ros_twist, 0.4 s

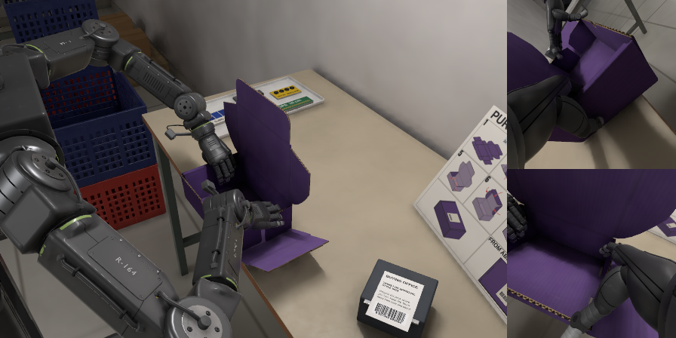R 448 -115 62, -7 45 -89, 100 7 -5, 81, tips 17 -32 88, 18 110 90, 6 110 91, -11 112 87, -26 105 71. L 479 109 30, 13 -3 -99, -9 99 -5, 20, tips 14 -27 103, 18 -59 105, 4 -59 105, -10 -59 102, -23 -56 92. Base. Camera 126 -819 802, 35 72 -60, 89 -46 -3

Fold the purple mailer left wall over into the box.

right_twist: {linear: {x: 0.001, y: 0.001, z: 0.000}, angular: {x: 0.00, y: 0.00, z: 0.00}}
right_gripper: {position: 0.081}
right_thumb: {thumb_x: -0.003, thumb_y: -0.001, thumb_z: 0.001}
right_index: {index_x: 0.000, index_y: 0.000, index_z: 0.000}
right_middle: {middle_x: 0.000, middle_y: 0.000, middle_z: 0.000}
right_ring: {ring_x: 0.000, ring_y: -0.002, ring_z: 0.000}
right_little: {little_x: 0.000, little_y: 0.000, little_z: 0.000}
left_twist: {linear: {x: -0.003, y: -0.002, z: 0.012}, angular: {x: -0.03, y: -0.69, z: 0.03}}
left_gripper: {position: 0.005}
left_thumb: {thumb_x: 0.000, thumb_y: -0.003, thumb_z: -0.001}
left_index: {index_x: 0.000, index_y: 0.000, index_z: 0.000}
left_middle: {middle_x: 0.000, middle_y: 0.003, middle_z: -0.001}
left_ring: {ring_x: 0.000, ring_y: 0.000, ring_z: 0.000}
left_little: {little_x: 0.000, little_y: 0.000, little_z: 0.000}
cmd_vel: {linear: {x: 0.000, y: 0.000}, angular: {z: 0.000}}
